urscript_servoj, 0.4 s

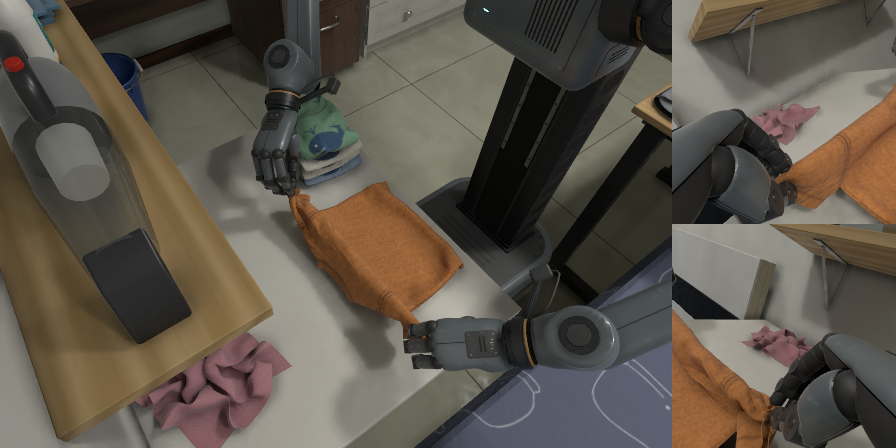R joints 53 70 -84 109 4 -9 95, 573 -75 827, 10 44 -89, 85 43 31, 0, tips 17 42 122, 24 57 124, 6 56 124, -13 51 120. L joints 31 86 -65 97 -4 21 98, 566 287 821, 11 -44 -89, -87 40 -30, 0, tips 17 -43 121, 24 -58 124, 6 -56 124, -13 -52 121. Torso joints 581. Base. Camera 827 426 1496, -33 -47 -82, -81 58 0
servoj([0.9332, 1.2133, -1.4620, 1.9091, 0.0700, -0.1573, 1.6494]) # right
rq_move(255) # right
set_thumb([0.017, 0.042, 0.122]) # right
set_index([0.024, 0.057, 0.124]) # right
set_middle([0.006, 0.056, 0.124]) # right
set_ring([-0.013, 0.051, 0.120]) # right
servoj([0.5449, 1.5084, -1.1394, 1.6923, -0.0705, 0.3586, 1.7070]) # left
rq_move(255) # left
set_thumb([0.017, -0.043, 0.121]) # left
set_index([0.024, -0.058, 0.124]) # left
set_middle([0.006, -0.056, 0.124]) # left
set_ring([-0.013, -0.052, 0.121]) # left
set_torso([0.581])
set_base([0.000, 0.000, 0.0000])

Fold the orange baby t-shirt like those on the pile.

servoj([0.8642, 1.1903, -1.4138, 1.9231, 0.0170, -0.2441, 1.6563]) # right
set_thumb([0.019, 0.052, 0.118]) # right
set_index([0.023, 0.049, 0.122]) # right
set_middle([0.006, 0.053, 0.122]) # right
servoj([0.4847, 1.5010, -1.0982, 1.7271, -0.0570, 0.2777, 1.6698]) # left
set_thumb([0.018, -0.053, 0.117]) # left
set_index([0.024, -0.048, 0.121]) # left
set_middle([0.006, -0.053, 0.123]) # left
set_base([0.000, 0.000, -0.0002])
